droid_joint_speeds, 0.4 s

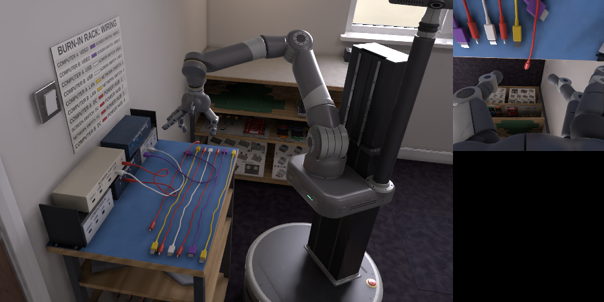R joints 103 51 88 105 -89 97 2, 404 -387 54, -4 -11 -99, 84 -55 2, 93, tips 0 -66 176, 30 124 158, 0 51 178, -30 124 157. Torso joints 534. Base. Camera 811 856 756, -34 -78 -52, -92 38 3

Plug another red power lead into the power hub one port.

[-0.06, -0.04, -0.03, 0.11, -0.15, -0.03, 0.20, 0.60, 0.000, 0.027, 0.001, 0.000, 0.000, 0.000, 0.000, -0.036, 0.000, 0.000, 0.000, 0.000, -0.001, 0.000, 0.000, 0.000]
